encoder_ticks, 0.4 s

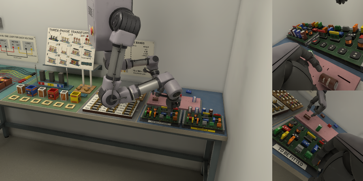R joints -20 3 126 36 -84 -55, 310 -184 112, 1 3 -100, 50 87 3, 26, tips 14 26 125, 22 67 125, 5 67 125, -11 40 66, -27 38 60. L joints 1 8 93 50 -86 -55, 381 182 42, -23 -19 -95, -50 87 -5, 24, tips 15 -19 124, 23 -73 125, 5 -43 74, -11 -40 66, -27 -38 60. Torso joints 608. Base. Camera -284 -1360 844, 29 86 -42, 95 -30 3
1823,2087,3478,2453,1093,1423,26,14,26,125,22,67,125,5,67,125,-11,40,66,-27,38,60,2055,2134,3103,2616,1073,1426,24,15,-19,124,23,-73,125,5,-43,74,-11,-40,66,-27,-38,60,608,0,0,2048

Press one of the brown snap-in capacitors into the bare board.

1823,2087,3478,2453,1093,1423,26,14,26,124,23,67,125,5,68,125,-11,40,66,-27,38,60,2086,2100,3078,2573,999,1247,24,15,-19,124,23,-73,125,5,-43,74,-11,-40,66,-27,-38,60,608,0,0,2048
